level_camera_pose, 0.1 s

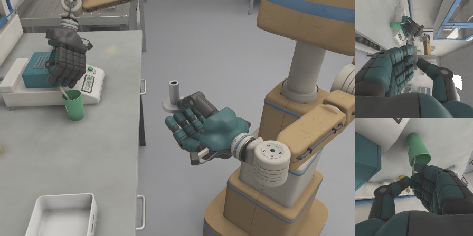R -414 624 996, -17 77 -62, 82 -24 -52, 5, tips 0 -21 179, 43 11 183, 14 11 183, -14 11 183, -43 11 183. L 20 522 673, -65 8 75, -7 -100 4, 5, tips 0 20 179, 43 -11 183, 14 -11 183, -14 -11 183, -43 -11 183. Camera 783, 0 63 78, 100 0 0
R396656499483577438582476448005t500500500i500500500m500500500r500500500l500500500 L505630418435508575493400504005t500500500i500500500m500500500r500500500l500500500

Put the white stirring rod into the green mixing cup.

R396656499483576438582476448000t500499500i500501500m500501500r500501500l500501500 L505630418435508575493400504000t500478491i500510496m500512495r500512495l500510496
